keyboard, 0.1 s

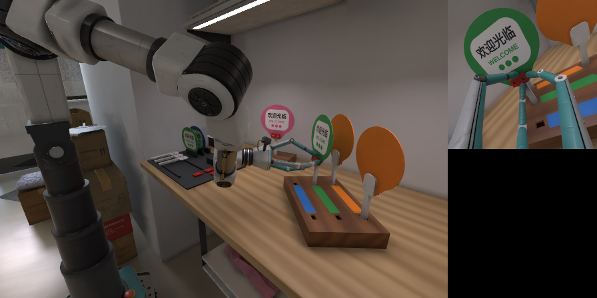R 286 254 629, 100 7 -3, -8 87 -49, 20, tips 0 -16 199, 14 8 199, -15 9 199. Base. Camera 1209, -1 31 95, 100 4 0

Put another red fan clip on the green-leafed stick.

> index 1 0 -1 middle -1 0 -1
